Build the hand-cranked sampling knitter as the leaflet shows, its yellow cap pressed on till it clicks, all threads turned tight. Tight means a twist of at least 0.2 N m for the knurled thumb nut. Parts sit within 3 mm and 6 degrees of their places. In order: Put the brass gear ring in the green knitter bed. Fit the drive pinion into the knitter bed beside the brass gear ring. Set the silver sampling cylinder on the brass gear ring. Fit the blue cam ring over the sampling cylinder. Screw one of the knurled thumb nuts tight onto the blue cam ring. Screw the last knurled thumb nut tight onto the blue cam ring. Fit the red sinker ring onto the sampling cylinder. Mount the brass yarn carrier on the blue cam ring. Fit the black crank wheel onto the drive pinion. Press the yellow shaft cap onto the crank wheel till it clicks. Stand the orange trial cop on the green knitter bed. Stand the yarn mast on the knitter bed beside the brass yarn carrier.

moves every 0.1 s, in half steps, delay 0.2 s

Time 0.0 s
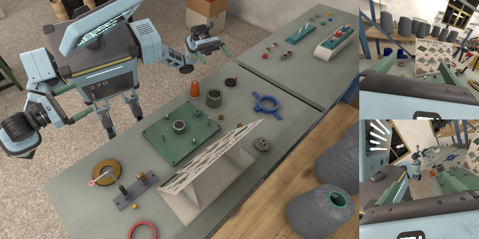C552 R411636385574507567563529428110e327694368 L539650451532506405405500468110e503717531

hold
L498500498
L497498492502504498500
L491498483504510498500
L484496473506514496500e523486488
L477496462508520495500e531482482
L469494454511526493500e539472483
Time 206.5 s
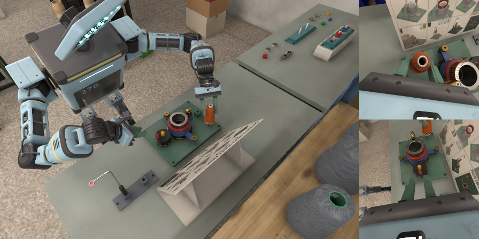C552 R459677374554570547566500425023e361676347 L532697408512578438402500480042e513671517

L500528500
L500518500
hold
hold
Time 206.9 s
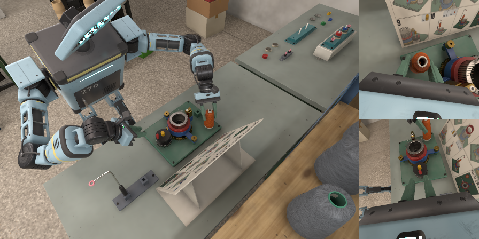C552 R459677374554570547566500425023e361676347 L532704408512578438402500480042e512674517

L500502502500500500520
hold
hold
hold
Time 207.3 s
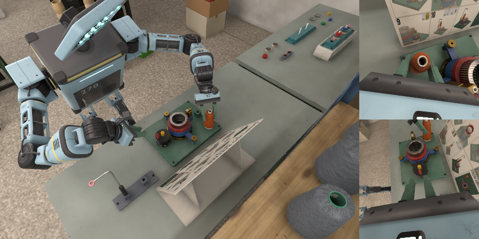C552 R459677374554570547566500425023e361676347 L532704409512578438402500480051e512674518

hold
hold
R502500500500506500500 L497488510
R500498496500514500500 L494472522e501478520
R485492487500522502500 L491450539
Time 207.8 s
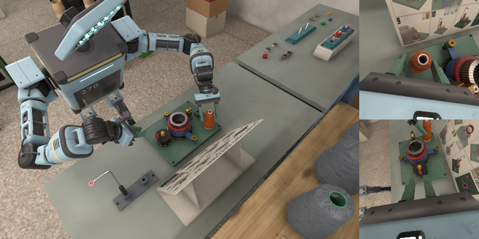C552 R459677374554570547565500424023e361676347 L532704409512578438402500480062e512673518

R470484476500530500500 L483434549498502500497
R450474464500534500500 L466428534496506500500
R437466456500536500500 L450432505494508500500
R429462449500536500500 L436450465494510500500
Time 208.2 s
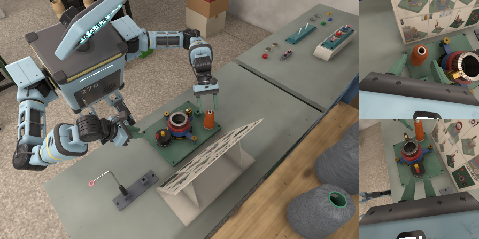C552 R455675370561570536550500413023e352675344 L528693417512577437402500481059e511667526

R428462447500536500500 L430468435494510500497
R426462447500536502500 L431482421494508500500
R425462449500536502500 L431488419492508499500
R423462449500536502500 L429496419492508499500e501506422
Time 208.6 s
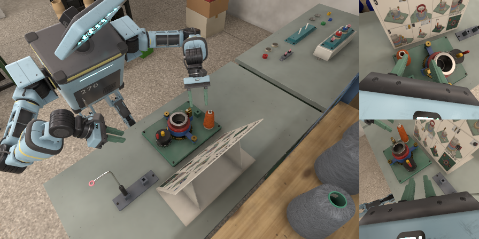C552 R439667359569570517524500403023e335670342 L515683408508574433401500488056e513667516

R424460447500534500500 L429500419492508499500e497504422
R424460447498534500500 L427504421492508499500
R423462449500536502500 L427510423494508500496
R423462449500536500500 L427514425494508500500
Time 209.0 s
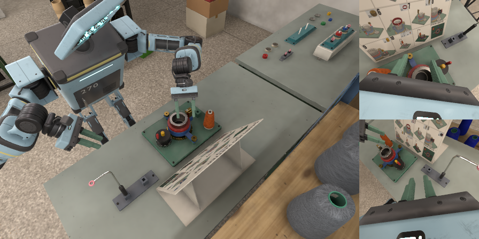C552 R422658347571571498498500400023e320665343 L499682390504570428400500494056e513669498

R423462449500536500500 L427516427494506500500
R425462449500536502500 L425520427494506500500
R429464453500536502500 L425520429494506500500
R443472462500534500500 L425518429494506502500e467510428
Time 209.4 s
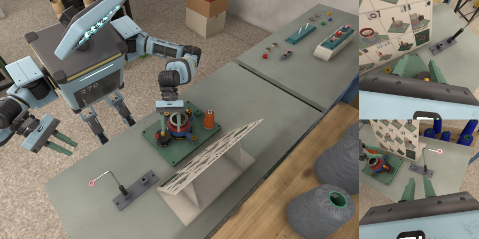C552 R405650336568571479470500405023e308660346 L483685373500567426400500500052e508673480

R458480471498532500500 L423518430494506502496
R477490482498526500500 L423518432
R492498493500518500500 L423520432496502500500
L423518432496502500500
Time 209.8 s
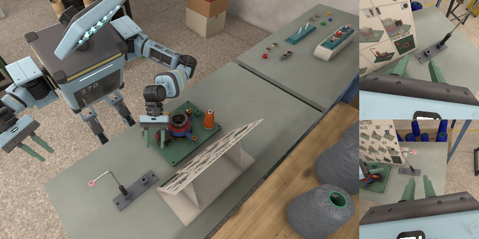C552 R394644328560571462446500416023e304657347 L465690356497564423400500504048e500676464

R500500500 L422520436498502500500
L424520437498502500500
L434520441498502500500e444500446
L455520455
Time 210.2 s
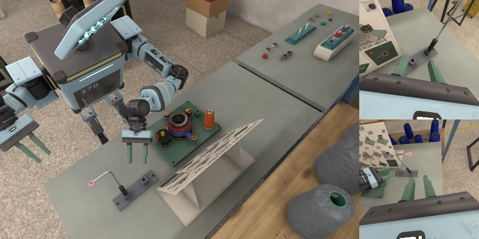C552 R394644328558571460443500418023e304657347 L450694343495563422400500506048e487678449

L476516468
L491512485
L496504496
hold
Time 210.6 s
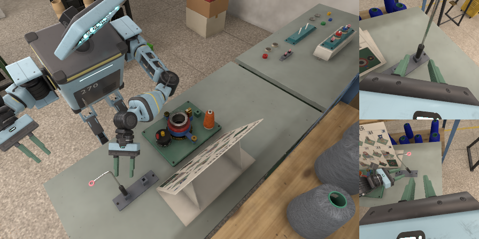C552 R394644328558571460443500418023e304657347 L441698333495562422400500506048e480678443

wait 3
L502500500
L504500500
hold
hold
